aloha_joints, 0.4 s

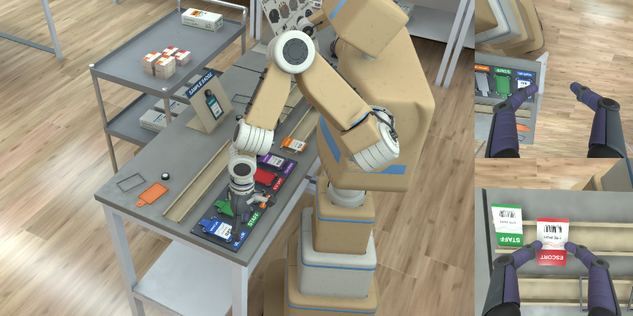R joints 83 102 -120 109 -67 -3 30, 75 -532 50, -24 11 -97, 42 91 0, 36, tips 0 -27 146, 0 25 146. L joints 138 -17 146 125 36 19 73, 324 332 226, 0 0 -100, 22 98 0, 53, tips 0 35 146, 0 -35 147. Torso joints 621. Base. Camera 261 1165 1204, 7 -75 -66, -100 -8 0
[2.417, -0.292, 2.553, 2.189, 0.621, 0.334, 1.276, 0.42, 0.000, 0.035, 0.146, 0.000, -0.035, 0.147, 1.442, 1.775, -2.090, 1.911, -1.170, -0.052, 0.527, 0.28, 0.000, -0.027, 0.146, 0.000, 0.025, 0.146, 0.621, 0.000, 0.000, 0.000]

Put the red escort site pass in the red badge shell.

[2.417, -0.292, 2.553, 2.189, 0.621, 0.333, 1.275, 0.42, 0.000, 0.035, 0.146, 0.000, -0.035, 0.147, 1.443, 1.768, -2.085, 1.927, -1.178, -0.055, 0.549, 0.16, 0.000, -0.024, 0.145, 0.000, 0.021, 0.145, 0.621, 0.000, 0.000, 0.000]
